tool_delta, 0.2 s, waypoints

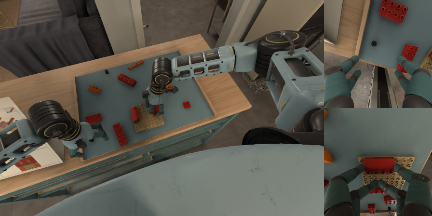R -45 575 296, -21 97 -8, 30 -1 -95, 56, tips 19 -33 130, 19 40 131, -19 6 125, -19 -5 125. L -256 530 129, 0 100 0, 79 0 61, 80, tips 18 48 131, 19 -48 131, -19 -48 131, -19 48 131. Base. Head -19 63. Camera 1445, 0 89 45, 100 0 0

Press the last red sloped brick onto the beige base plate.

R500500499500500500485t500516497i500475494m500490495r500509495 L500500500500500500500t500500500i500500500m500500500r500500500
